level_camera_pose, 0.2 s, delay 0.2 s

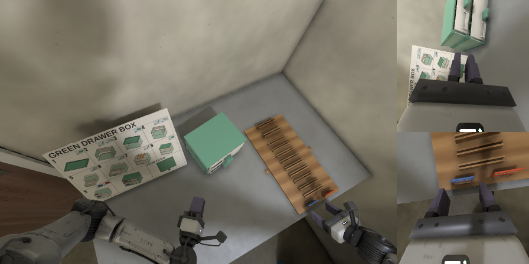R 476 762 4, -29 74 60, 90 0 44, 62. L 1 680 35, 24 26 93, 19 93 -31, 13. Base. Head 17 66. Camera 816, 0 91 41, 100 0 0
R619691251471574560590500544062 L500670259524526593519593469013 B500500500 E500500

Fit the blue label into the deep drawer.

hold
